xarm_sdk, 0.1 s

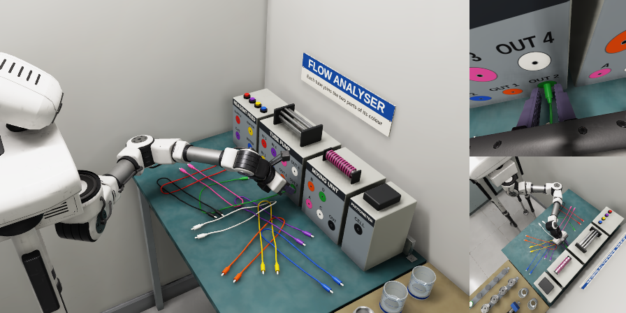R 870 -26 67, 70 1 -71, 1 -100 -1, 23. Base. Camera 150 -954 1028, 40 71 -58, 87 -49 0
arm.set_servo_cartesian([869.5, -25.5, 66.6, -179.5, -44.6, -0.1])
arm.set_gripper_position(176)
base.move(0.0, 0.0, 0.0)

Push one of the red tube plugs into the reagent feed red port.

arm.set_servo_cartesian([866.6, -25.5, 69.1, -179.5, -44.6, -0.1])
base.move(0.1, 0.0, 0.0)
